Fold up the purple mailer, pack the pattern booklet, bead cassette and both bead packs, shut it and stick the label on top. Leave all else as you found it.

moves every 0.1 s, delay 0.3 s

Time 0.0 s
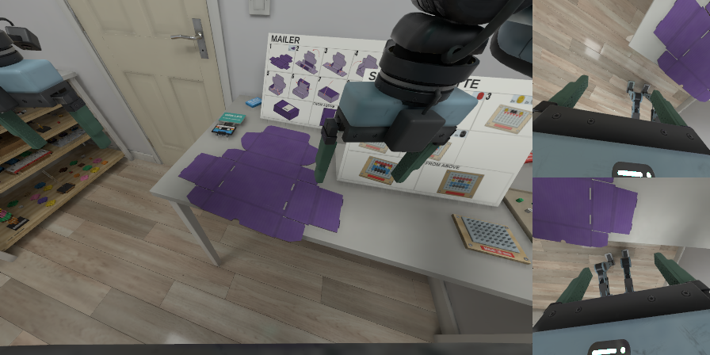C548 R535552290500600501600500501110e609510272 L410554311500600499600500501110e368518249

hold
R500497500e498514508 L500497500e498510505
R499490499e494531519 L500489500e499522512
R499484500e488535522 L499483500e502524517
R500482500e485529519 L499482500e503511512
R500486500e488516511 L500486500e502497504
R500494500e495505504
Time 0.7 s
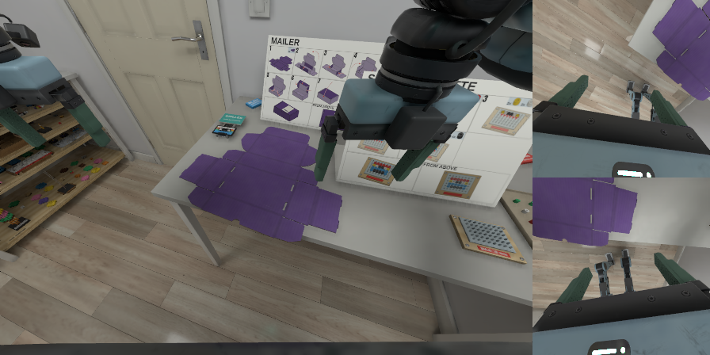C548 R535551291500600501600500501110e607519276 L410553311500600499600500501110e368525253

Re499502501
hold
R500500500
L500500500
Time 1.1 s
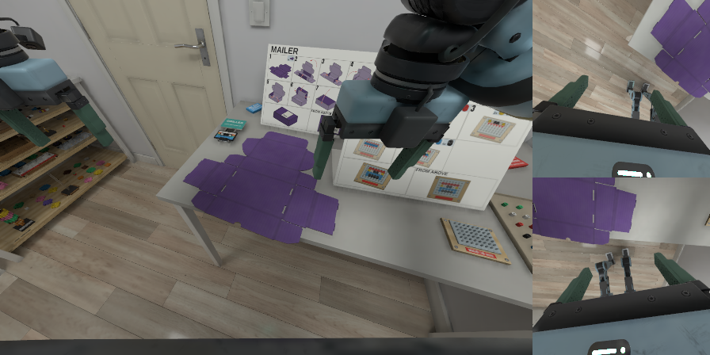C548 R535552292500600501600500501110e603532283 L410554313500600499600500501110e369532257

hold
B500502498
B501506494
L499500500 B503511489
B504516485
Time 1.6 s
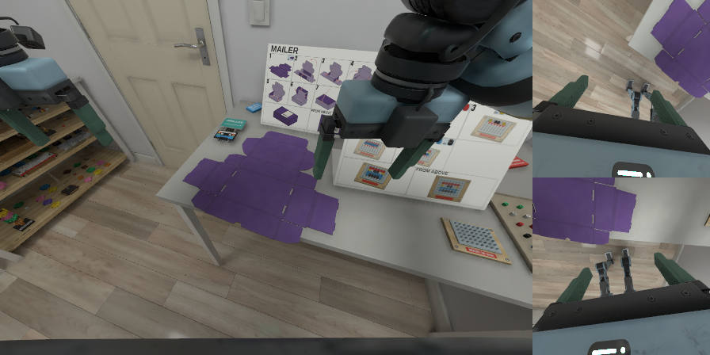C548 R535552292500600501600500501110e603533283 L410554313500600499600500501110e369532257

B505521481
B506525477
B507528474
B508530471
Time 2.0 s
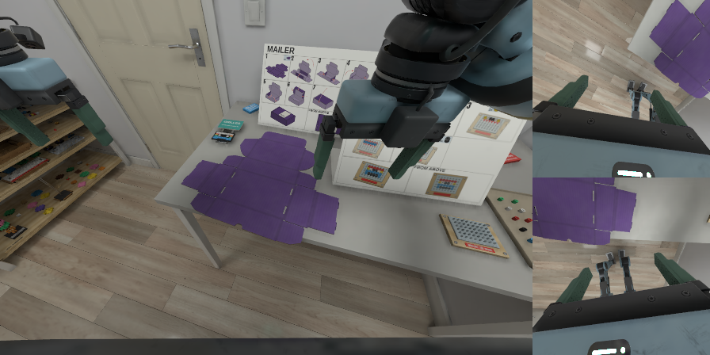C548 R535552292500600501600500501110e603533283 L410554313500600499600500501110e369532257

B508532469
B509535468
B509536466
B509536466
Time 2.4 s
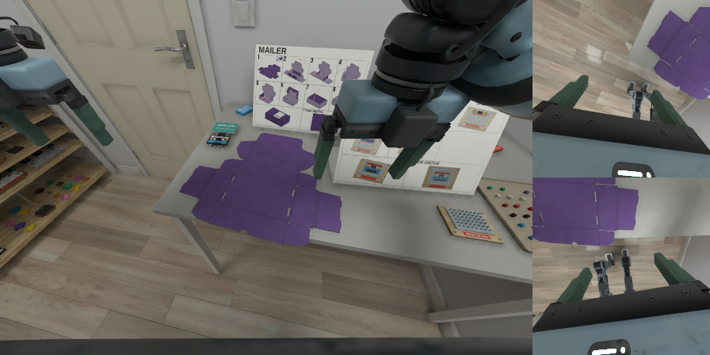C548 R535552292500600501600500501110e604533284 L410554313500600499600500501110e370532255

B509536466
B509535467
B509534468
B508532470
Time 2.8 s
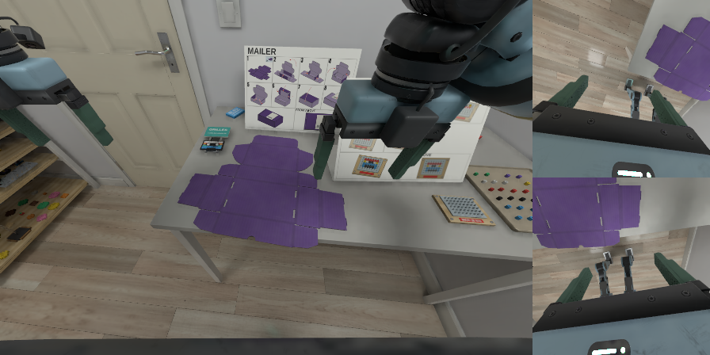C548 R535552292500600501600500501110e603533283 L410554313500600499600500501110e369532257

B507529472
B506526475
B506522479
B505518483
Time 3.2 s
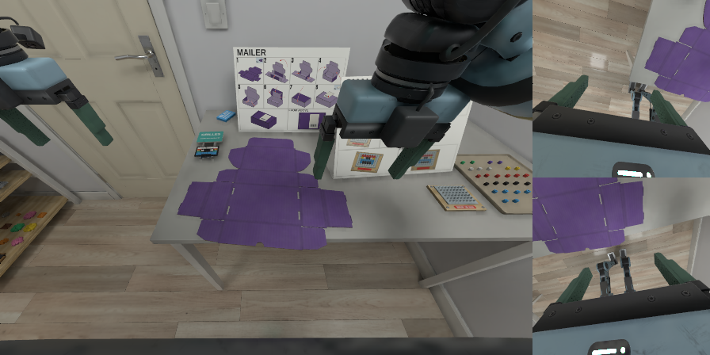C548 R535552292500600501600500501110e603533283 L410554313500600499600500501110e369532257

B503514487
B502509491
B501504496
hold
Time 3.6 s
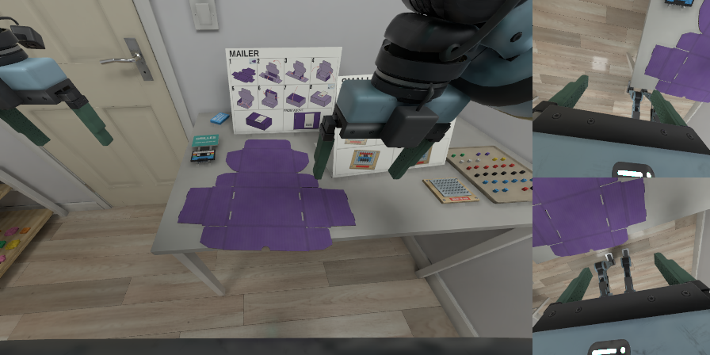C548 R535552292500600501600500501110e603533283 L410554313500600499600500501110e369532257

hold
hold
hold
R490515513497514504494e502497498 L518511492500511500460e499495497
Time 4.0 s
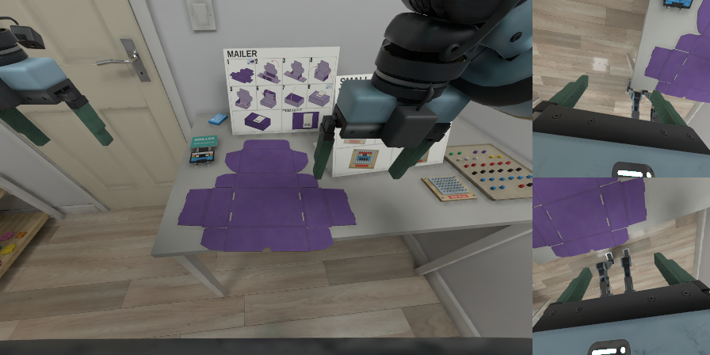C548 R535552292500600501600500501110e603533283 L410554313500600499600500501110e369532257

R481530526493528507500e504494496 L536522484500522500460e500493498
R479535531492533509500e501494499 L542526481500526500460e503497503
R478534531493534509500e498504502 L542526481500526500460e502500504
R477534531493534509500e494516505 L542526481500526500460e509506513
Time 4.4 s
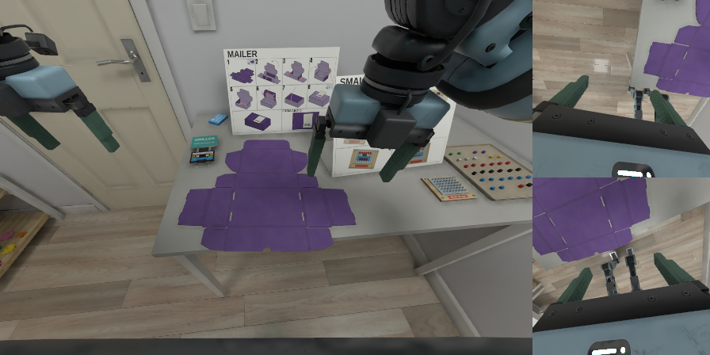C548 R532557296496600498599504487104e604532283 L415557311500600499599500490102e369532257

R476535531493534509500e492525507 L542526481500526500460
R477535531493534509500e492528506 L543526482500526499460
R477536530492534509500 L542526481500525499463
R476535530493534510500 L542525481500525500500
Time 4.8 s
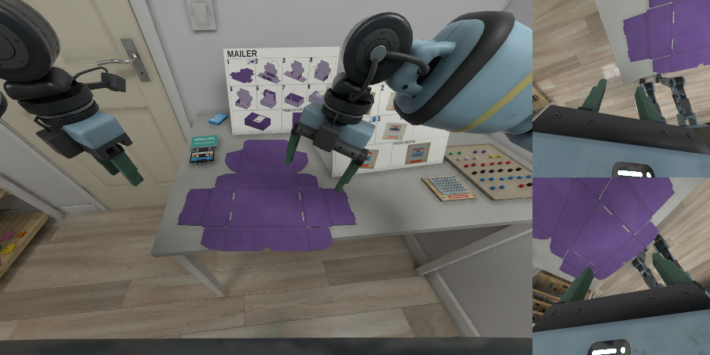C548 R520573311478597492574512434104e601537285 L436570301499600500585501448037e373533262

R477535531493534509500 L542526481500526500500
R477535531493534509500 L542526481500526499500
R478533528494532509500 L542526481500525499500
R486520517496520506500 L542525481500525500500e535511525
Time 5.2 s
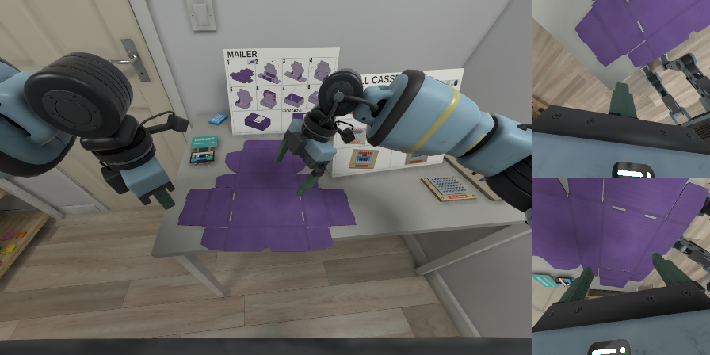C548 R510588325461592496531509405104e596548287 L455582293499600500559501419000e382537272

R496506506 L542525481500525500500e536510523
R499500501 L542525481500526499500
L539524482500524499500
L523515489500514500500
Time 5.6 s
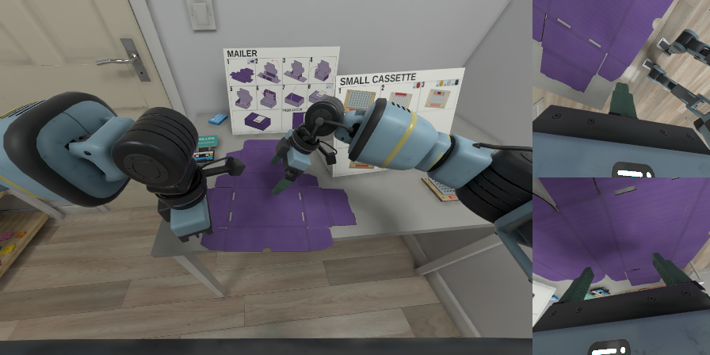C548 R504596332453588502501503400104e593554287 L471591286499600500528500404000e392541280

L508504497
hold
L499500500500500499500
L500500500
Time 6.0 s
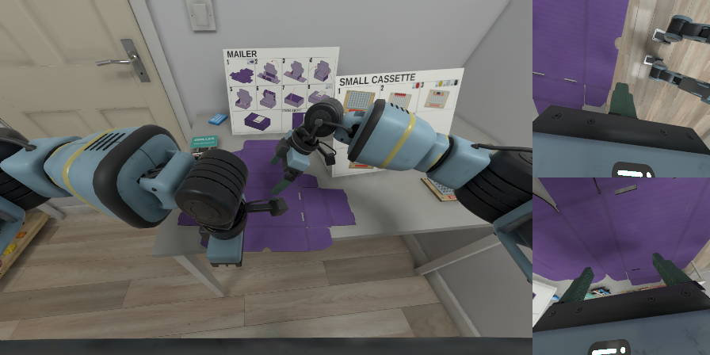C548 R504597333453588503501503400104e593555287 L484600280499600500501500400000e407546288

R500503500 L500502500
R497520501 L501514500
R495535502 L501527499500499500500
R496533502 L500529499
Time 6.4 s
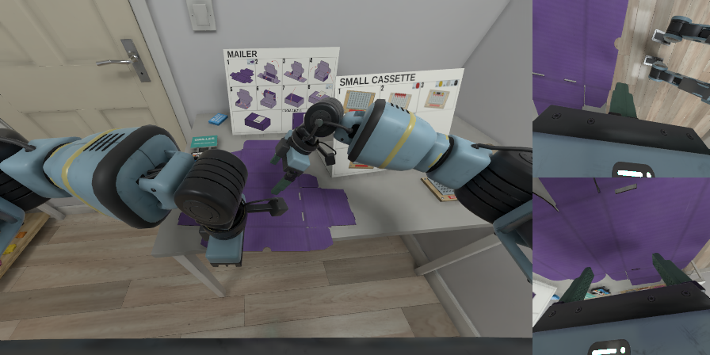C548 R504597333453588503501503400104e593555287 L484600280500600500500500400000e407547288

R499520501 L500525500
R500515500 L500519500500500500500
R500515499 L500513500
R500516499
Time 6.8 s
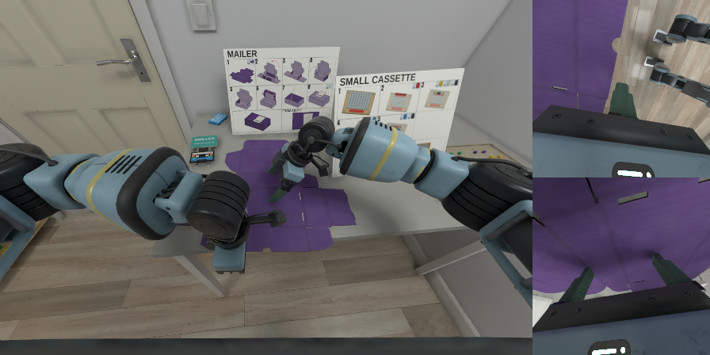C548 R503609333453588502501503400104e591561287 L484612279500600500501500400000e407554287

L500502501
R500515499502499498500
hold
hold
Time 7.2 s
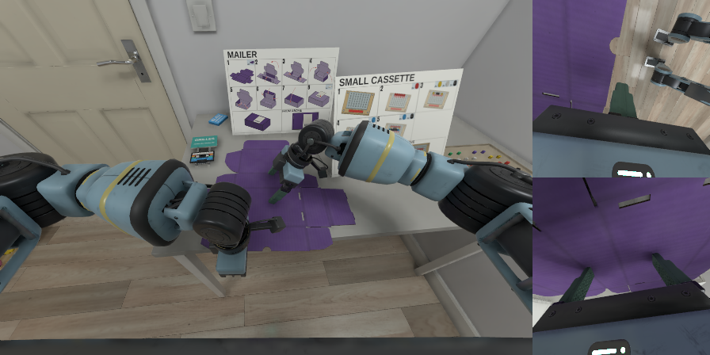C548 R503610334452588501501501400104e591562287 L484615280500600500501500400000e407556287

hold
hold
L500500502
L500500503
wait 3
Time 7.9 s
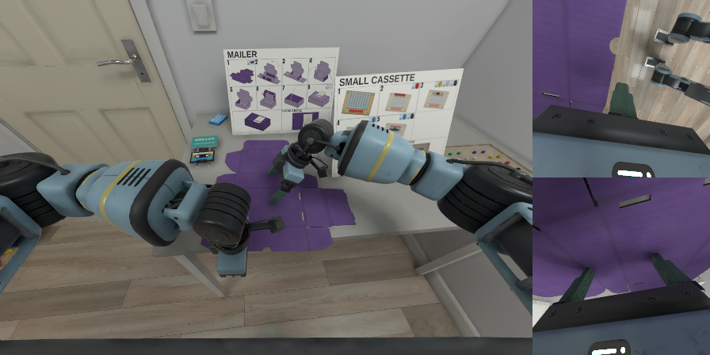C548 R503610334452588500501501400103e590562287 L484615280500600500501500400000e407556287

L500501504
L500502507
L500502508e500496501
Re502502499 L500501508
L500500506
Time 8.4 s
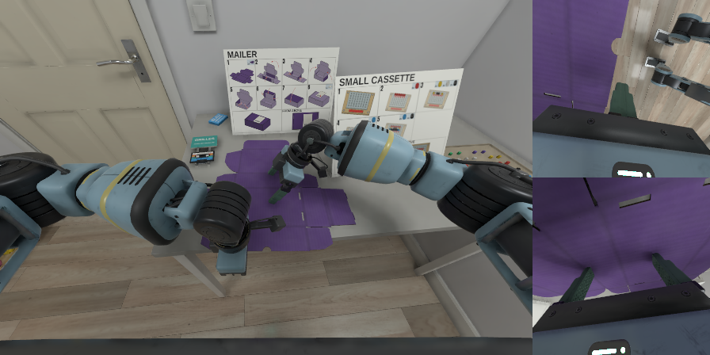C548 R503610334452588500501501400103e590562287 L484615281500600500501500400000e407556287

L500499505
L500496505
L500492505
L500487507
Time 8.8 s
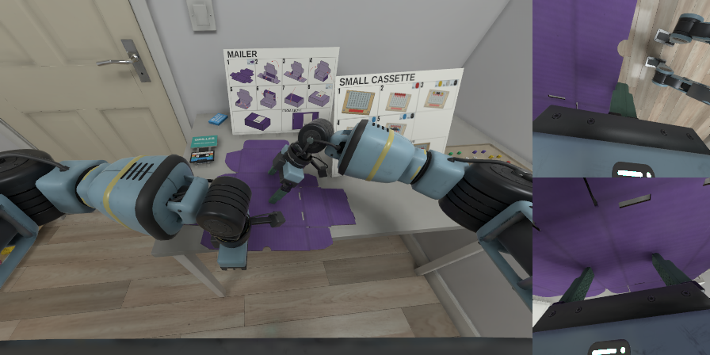C548 R503610334452588500501501400103e590561288 L484615282500600499501499400000e407555287

L500484509
L500481512
L500480515
L500483518505499500500
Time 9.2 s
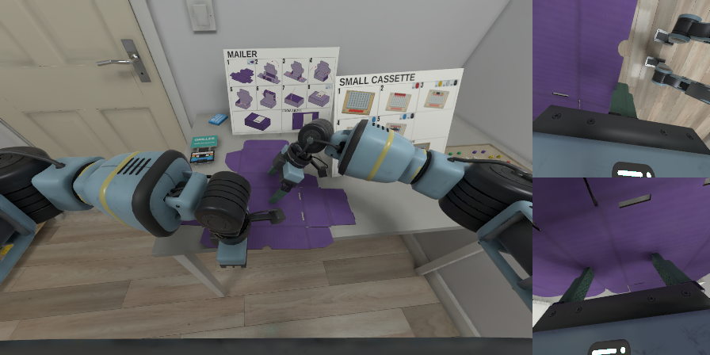C548 R503610334452588500501501400103e590561288 L484611283500600499501499400000e407552288

L500487519509499500500
L500492520513499500500
L500497521516500500500
L500501524517500500500
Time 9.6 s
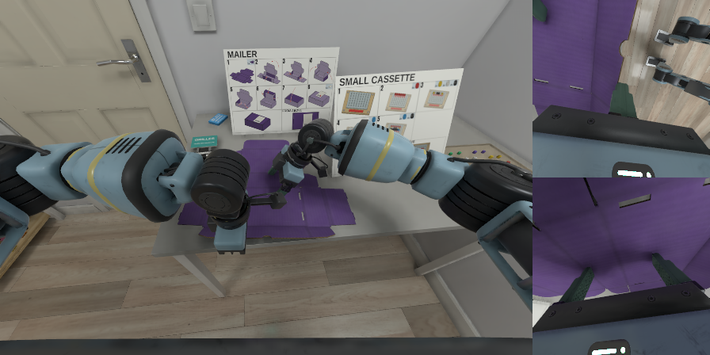C548 R503610334452588500501501400103e590561288 L484604288500600503501503400000e407547288

L500503527517499500500
R501515500 L499507529516499500500
L499511530515499500500e501503500
L499519529510500500500e501506500
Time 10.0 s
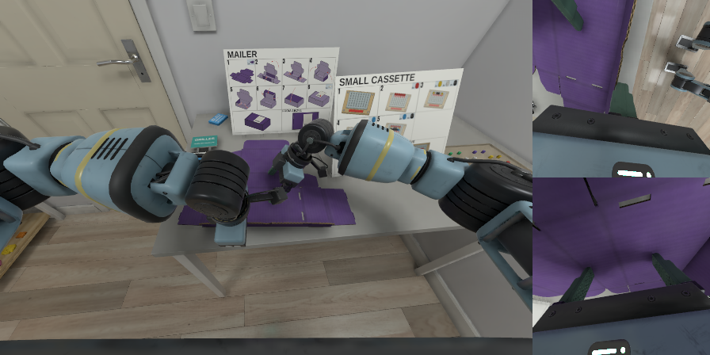C548 R502610334452588500501501400103e590561288 L484602296500597525501525403000e408545288

L500524526506500500500
L500519516
L499508506
L499494493495500500500
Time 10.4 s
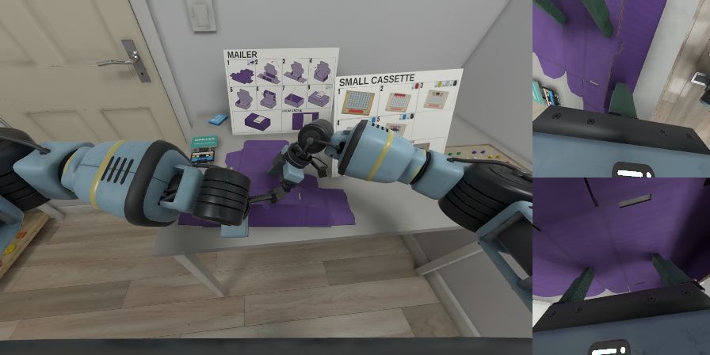C548 R503610334452588500501501400104e590561288 L484607308500590543501543410000e408547288

L499479477491500500500
R501515499 L500478465488500500500
L499486461486499500500
L495497469486491499500e498499499
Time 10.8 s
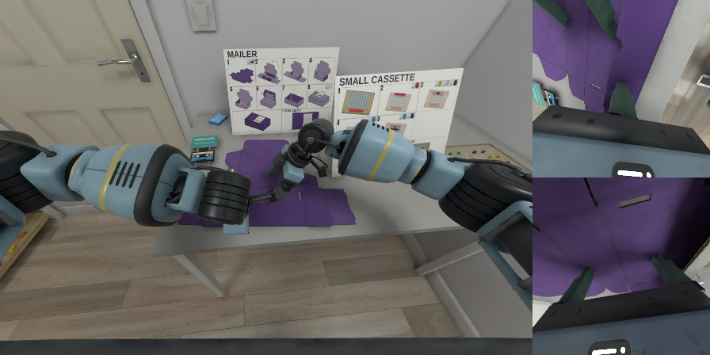C548 R502609334452588500501501400104e591561287 L484605306500592540501540408000e407545288

L491504480489481497500e494503498
L487507489492473496500
L484506496494468496500
L483505500496466496500
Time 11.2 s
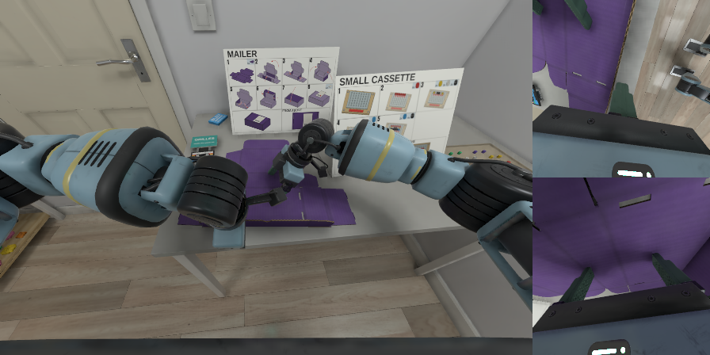C548 R502610334452588500501501400104e590561288 L483600292499597524507524403000e407544288

L482506500496466497500
L482506500496465497500
L483505501496465496500e483504490
L483506500496466496500
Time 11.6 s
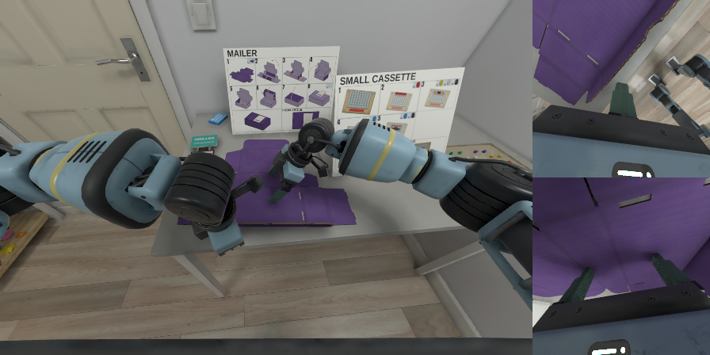C548 R503609334452588500501501400104e591561287 L476602289496599514556514419000e400548285

L482506500496466496500
L483506500496465496500
L485507503496467496500
L487513513497477497500
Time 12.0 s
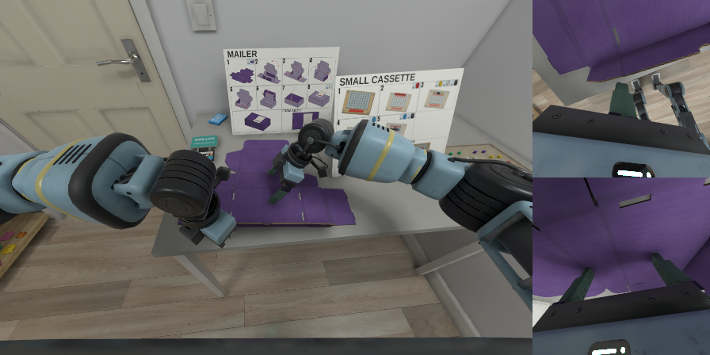C548 R503610334452588500501501400104e591561288 L468605289496600506591506458000e392552280

L488518523498487498500
L494513530499495497500e497502497
L502504535500499494500
L511500533500500489500
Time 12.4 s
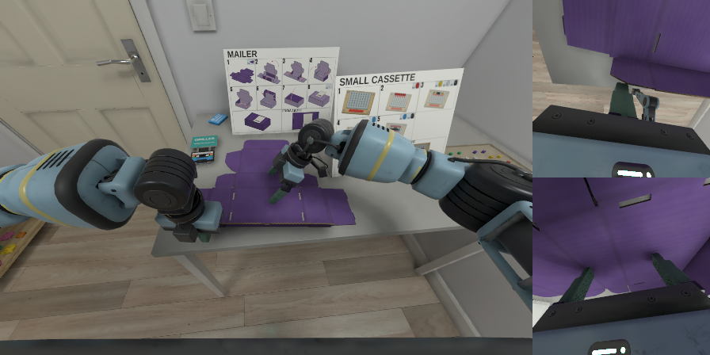C548 R503610334452588500501501400104e591561288 L461609292500600500600500499000e386556275

L519500529500500484500
L524500524501500482500
L526500518501500482500
L527501509501500482500
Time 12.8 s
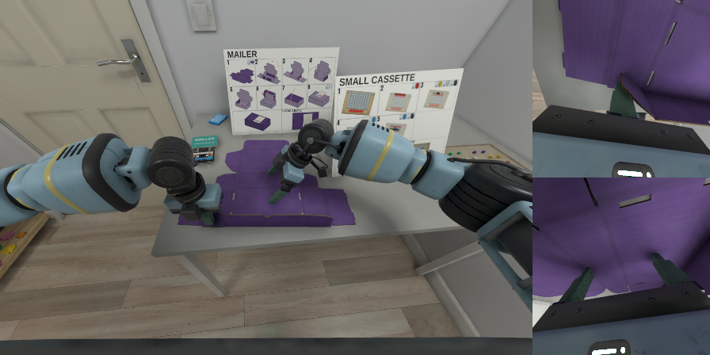C548 R503610334452588500501501400104e590561288 L464611305513599499599487501000e386558275

L527501499500500482500
L525500486500500486500e496510494
L523500478500500491500
L514501484500500495500
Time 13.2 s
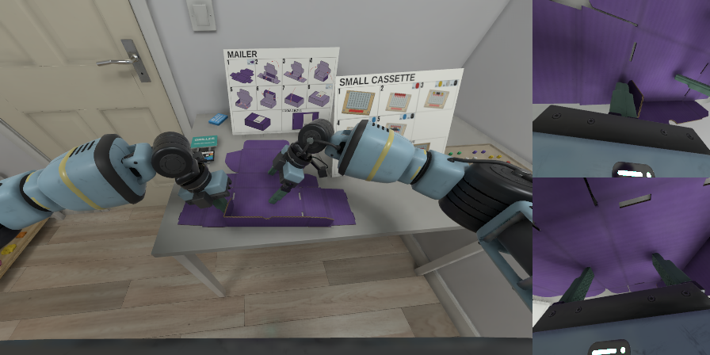C548 R503610334452588500501501400104e591561288 L474612311536593500593464501000e387562274

L504498497
L497482512500500501500
L493465523500500503500
L488459523500500510500
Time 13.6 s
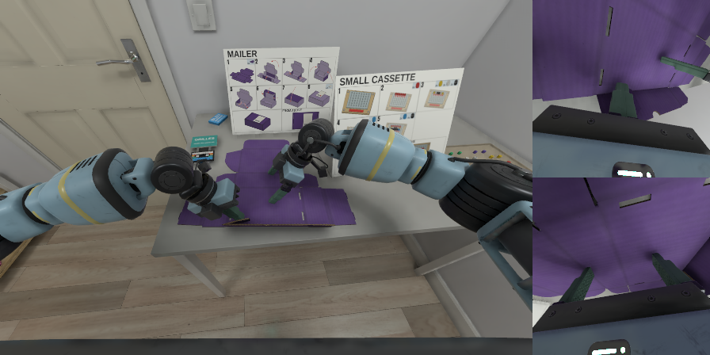C548 R503609334452588500501501400104e591561288 L483611305550587501587450501000e386565272

L482463520499500516500
L473479525499500517500e510471512
L465495533500500516500
L462506537500500516500
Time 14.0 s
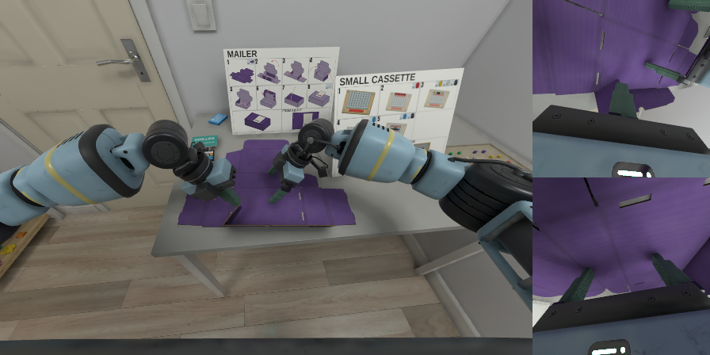C548 R503610334452588500501501400104e591561288 L480599312544590501590456501000e388558276

L463512537499500516500
L468521536500500515500
L473530533500500513500
L481537524500500509500
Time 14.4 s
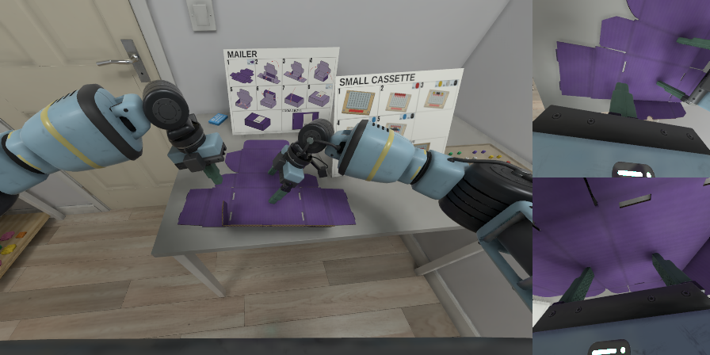C548 R503610334452588500501501400104e591561288 L464595327518598500598482501000e394549281

L489538515501500505500e508511503
L496533507
L499523502
L500513500
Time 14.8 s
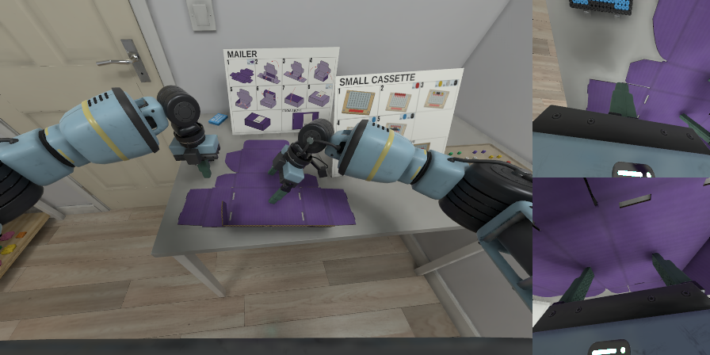C548 R503610334452588500501501400104e591561287 L453607338501600499600499501000e399552284

L500505501
hold
hold
L503503501
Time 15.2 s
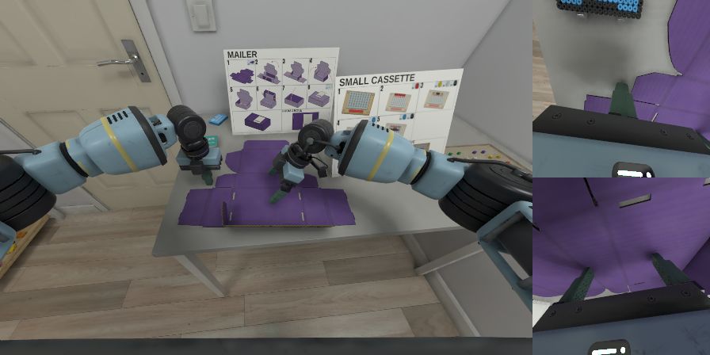C548 R503610334452588500501501400103e590561288 L452615339500600500600500501000e399555284

L506502500
L509501500500500500500
L509501500
L506501501
hold
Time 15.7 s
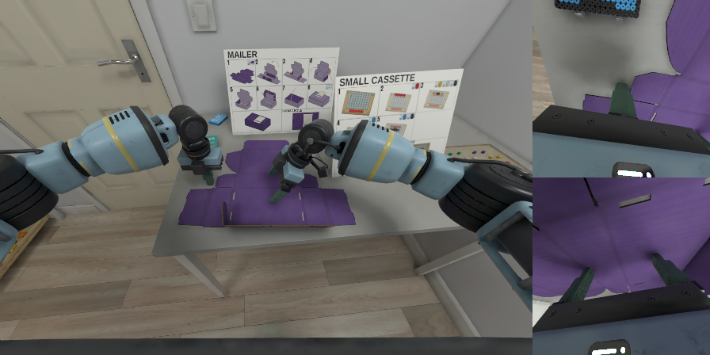C548 R503610334452588500501501400103e591561288 L454615339500600500600500501000e401555284

L502498501
L503493501
L505487501
L508484501
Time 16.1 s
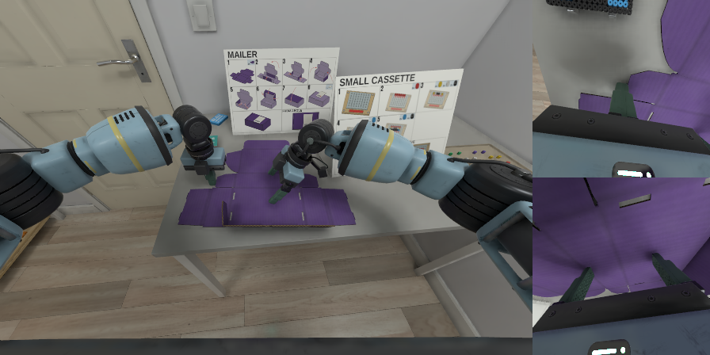C548 R503610334452588500501501400103e591561288 L455614339499600500600501501000e401555285

L512481501
L517481501500500498500
L519486501500500492500
L519492501500501487500
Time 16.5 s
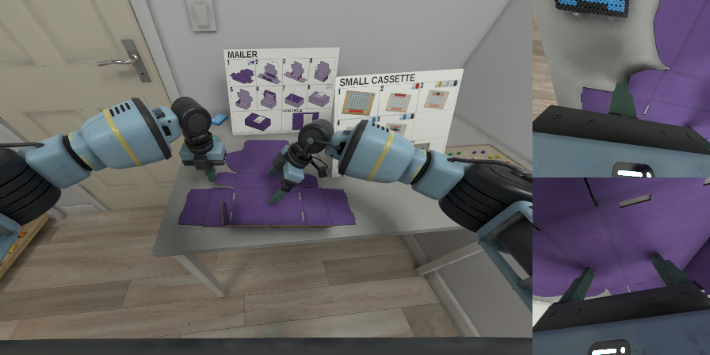C548 R503610334452588500501501400104e591561288 L456609339499600500600501502000e402553285

L519499501500501483500e492507496
L521501502500500482500
L526504502500499484500
L532510501500500486500
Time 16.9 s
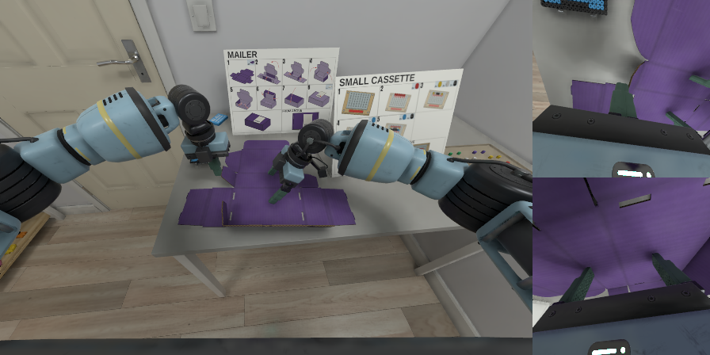C548 R502610334452588500501501400103e590561288 L464603339515599500599485501000e401552285

L533520501500500492500
L527526502
L516519501
L504504501
